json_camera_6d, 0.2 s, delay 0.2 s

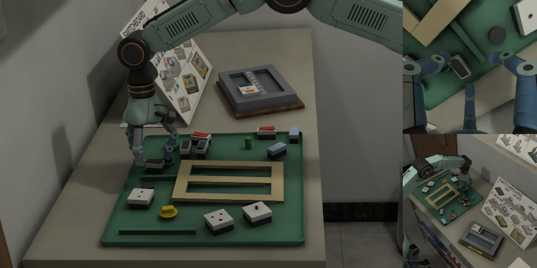R -119 52 1528, 7 93 37, -97 15 -20, 66, tips 0 -41 147, 35 20 147, -36 20 147. Base. Camera 770, -9 -89 -45
{"arm": {"position": [-0.119, 0.052, 1.528], "rotation": [0.239, 0.339, -0.910, -0.968, 0.153, -0.197], "gripper": 0.066, "thumb": [0.000, -0.041, 0.147], "index": [0.035, 0.020, 0.147], "middle": [-0.036, 0.020, 0.147]}, "base": [0.000, 0.000, 0.000]}

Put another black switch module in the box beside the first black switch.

{"arm": {"position": [-0.117, 0.068, 1.537], "rotation": [0.240, 0.341, -0.909, -0.968, 0.149, -0.200], "gripper": 0.047, "thumb": [0.000, -0.029, 0.147], "index": [0.025, 0.014, 0.147], "middle": [-0.025, 0.014, 0.147]}, "base": [0.000, 0.000, 0.000]}
